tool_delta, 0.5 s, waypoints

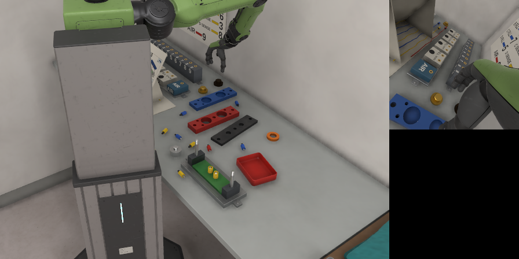R 110 912 1666, -2 100 -3, -58 1 81, 70, tips 15 5 125, 24 89 126, 6 90 126, -10 40 66. Base. Camera 1085, 1 60 80, 100 -2 0

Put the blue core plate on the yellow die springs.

R499500620499501499501t500501500i500500500m500500500r500500500 B500500500
